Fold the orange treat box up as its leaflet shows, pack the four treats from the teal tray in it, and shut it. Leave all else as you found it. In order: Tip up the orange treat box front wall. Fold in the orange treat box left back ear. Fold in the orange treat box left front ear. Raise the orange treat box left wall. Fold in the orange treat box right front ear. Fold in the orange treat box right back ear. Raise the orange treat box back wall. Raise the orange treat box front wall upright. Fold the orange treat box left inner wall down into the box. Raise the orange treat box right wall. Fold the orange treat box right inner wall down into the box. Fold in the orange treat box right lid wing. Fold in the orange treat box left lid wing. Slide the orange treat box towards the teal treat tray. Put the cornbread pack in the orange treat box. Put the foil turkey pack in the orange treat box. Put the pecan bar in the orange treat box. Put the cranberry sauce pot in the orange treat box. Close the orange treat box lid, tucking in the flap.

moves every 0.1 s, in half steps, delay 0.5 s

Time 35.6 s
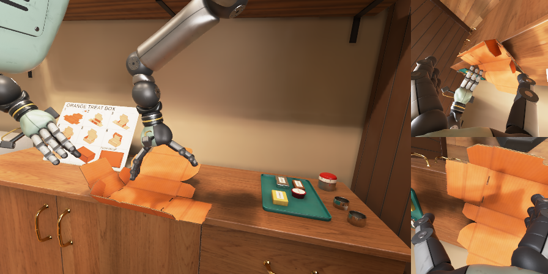C512 R469556401519598506403520487126t500404630i523597632m500596633r477596632e509439379 L405545394565576508457527586126t500579643i523421644m500421644r477420643e292461369

R523484408512448538500 L522496532496470529500t500496500i500510500m500510500r500510500
R536480417511448540500 L523494525492468528500t500493500i500511500m500511500r500510500
R545482431509448539500e600524331 L529492518489466526500t500490500i500511500m500511500r500511500
R546490443506448539500e567536346 L541496508483466523500t500489500i500511500m500511500r500511500e631462553
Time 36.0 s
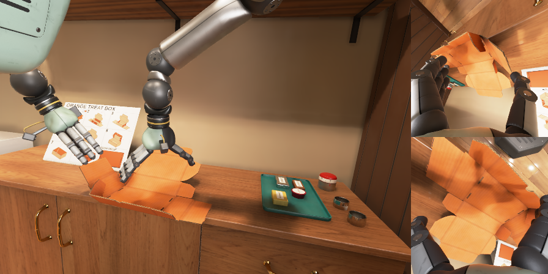C512 R466556392492598518414503449126t500398625i523603628m500602629r477602629e531441367 L410546404542588522434514573118t500571645i523436647m500436647r477435647e308461386

R548498446505448541500e543544371 L552502500479468518500t500489499i500511500m500511500r500511500e635448539
R549510445503450542500e519532420 L558510497479472514500t500490499i500511500m500511500r500511500e620454525
R545520440499450545500e505530469 L559522495478474511500t500490499i500512500m500512500r500512500e609474512
R540530433494452546500e494530511 L557526498480478508500t500489500i500512500m500512500r500512500e592496505
